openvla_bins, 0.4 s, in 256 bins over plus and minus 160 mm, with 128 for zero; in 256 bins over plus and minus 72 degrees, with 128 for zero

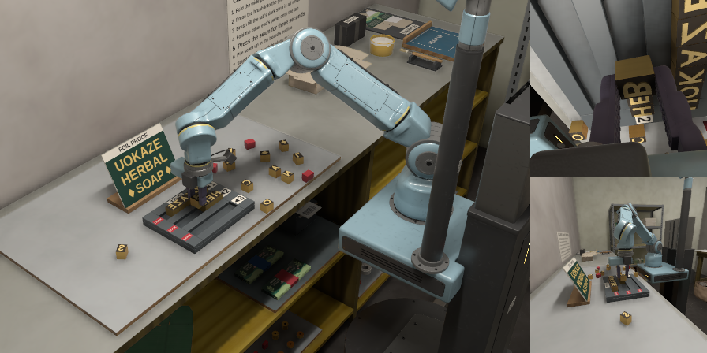R -157 55 1637, 0 81 58, -78 -36 51, 26. Camera 1064, 0 -82 -57

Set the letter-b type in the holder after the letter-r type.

128 139 136 127 128 129 0
